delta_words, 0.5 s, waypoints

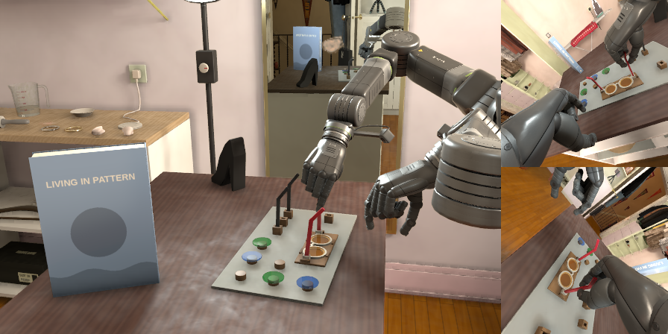R 136 457 1071, -26 97 1, -32 -8 -94, 0, tips 14 38 124, 16 56 126, 7 45 63, -10 43 56, -22 42 51. L 238 427 894, -17 99 1, 98 17 -7, 30, tips 15 -16 125, 15 -78 126, 7 -44 74, -9 -40 66, -21 -39 59. Camera 541, -1 32 95, 100 3 0

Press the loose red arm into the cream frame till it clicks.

R right 1 up 62 tipaway 0 open 21t500485500i499516499m500499510r500497508l501498508 L right 0 open 1t500500500i500500500m500500500r500500500l501500499
